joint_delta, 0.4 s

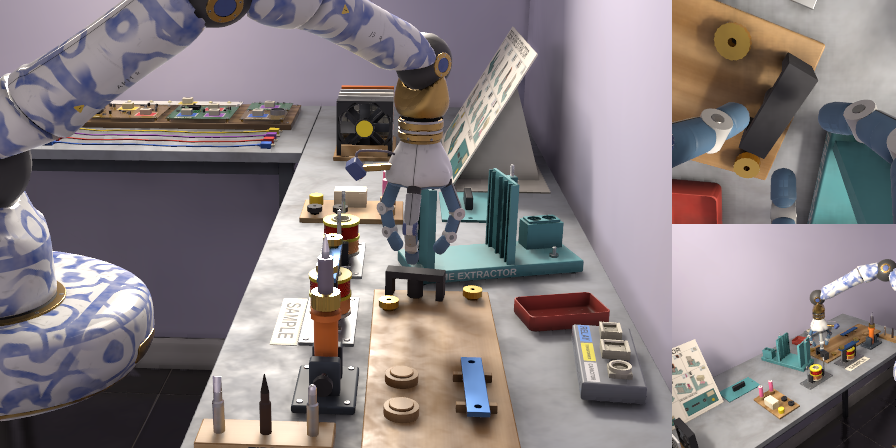R joints -3 49 41 79 -33 65 -36, 545 249 81, -1 -1 -100, 10 100 -1, 50, tips 0 -33 147, 28 17 147, -29 16 146. Torso joints 506. Camera 607 -996 525, -13 94 -31, 99 14 0

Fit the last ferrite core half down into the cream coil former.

R498506495507495485505500t500500500i500500500m500500500
